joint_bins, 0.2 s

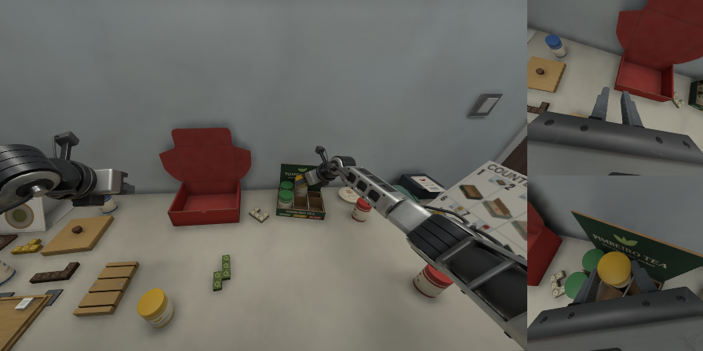R joints 55 29 -44 54 -117 48 -17, 696 -252 927, 64 29 -71, 41 -91 0, 55. L joints 60 68 -55 118 -129 71 49, 522 301 1075, 70 1 -71, 1 -100 0, 22. Torso joints 467. Base. Camera 128 -11 1359, 82 -11 -56, -13 -99 0

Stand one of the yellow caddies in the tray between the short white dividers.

125 124 128 118 131 120 120 115 128 128 128 128 128 128 128 51 128 128 128 128
